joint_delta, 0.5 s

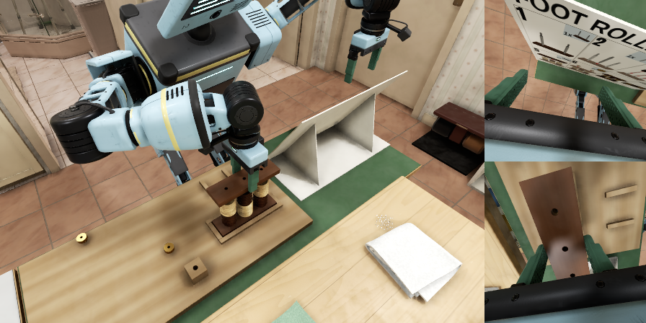R joints 140 34 -93 95 -75 96 -24, 530 -160 173, 0 0 -100, -100 8 0, 56. L joints 3 131 41 99 125 -89 33, 483 343 252, 0 0 -100, 0 -100 0, 110. Torso joints 324. Base. Camera 900 -457 702, -56 44 -71, 64 77 -2

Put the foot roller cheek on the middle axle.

R482503494516486483509490 B500500500
